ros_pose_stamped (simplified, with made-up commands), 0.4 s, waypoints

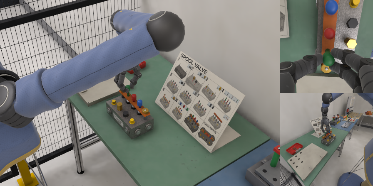R 636 -162 145, 0 1 -100, -99 12 0, 12, tips 0 -17 176, 15 18 178, -15 16 178. Base. Camera -192 -1191 1174, 51 58 -63, 75 -66 0
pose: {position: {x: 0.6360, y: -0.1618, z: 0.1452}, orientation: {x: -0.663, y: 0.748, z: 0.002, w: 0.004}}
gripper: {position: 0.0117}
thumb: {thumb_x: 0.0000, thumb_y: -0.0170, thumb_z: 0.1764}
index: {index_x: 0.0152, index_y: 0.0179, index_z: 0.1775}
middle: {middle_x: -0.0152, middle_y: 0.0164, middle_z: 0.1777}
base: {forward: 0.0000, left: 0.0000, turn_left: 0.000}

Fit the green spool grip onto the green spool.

pose: {position: {x: 0.6362, y: -0.1622, z: 0.1430}, orientation: {x: -0.663, y: 0.749, z: 0.000, w: 0.002}}
gripper: {position: 0.0000}
thumb: {thumb_x: 0.0000, thumb_y: -0.0088, thumb_z: 0.1732}
index: {index_x: 0.0152, index_y: 0.0099, index_z: 0.1746}
middle: {middle_x: -0.0152, middle_y: 0.0102, middle_z: 0.1757}
base: {forward: 0.0000, left: 0.0000, turn_left: -0.001}
